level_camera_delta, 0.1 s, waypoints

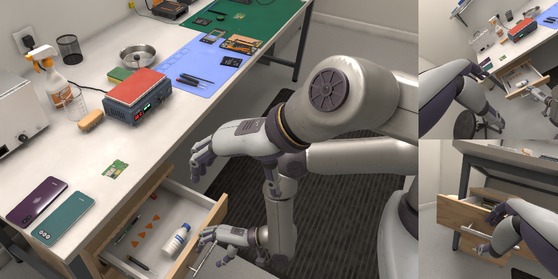R -3 996 495, -53 83 -17, -79 -41 46, 60, tips 17 13 137, 26 89 138, 5 89 138, -15 90 134. L 48 429 351, 0 100 0, 90 0 -44, 106, tips 17 12 136, 28 -115 137, 6 -116 138, -18 -116 134. Camera 1537, 0 70 72, 100 0 0

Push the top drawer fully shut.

R486500508499500500501t500500500i500501499m500501500r500500500 L500500500
